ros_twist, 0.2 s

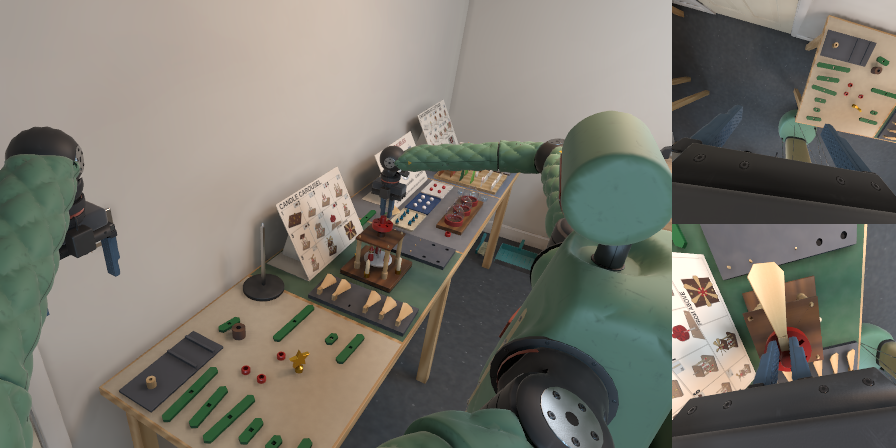R 692 -723 234, -1 0 -100, -100 0 1, 16. L 742 362 574, 0 0 -100, 0 -100 0, 110. Base. Camera 129 680 1051, 41 -76 -50, -86 -51 6

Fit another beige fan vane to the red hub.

right_twist: {linear: {x: 0.003, y: 0.009, z: 0.121}, angular: {x: 0.01, y: 0.00, z: -0.09}}
right_gripper: {position: 0.016}
left_twist: {linear: {x: -0.002, y: 0.000, z: 0.001}, angular: {x: 0.00, y: 0.00, z: 0.00}}
left_gripper: {position: 0.110}
cmd_vel: {linear: {x: 0.000, y: 0.000}, angular: {z: 0.00}}
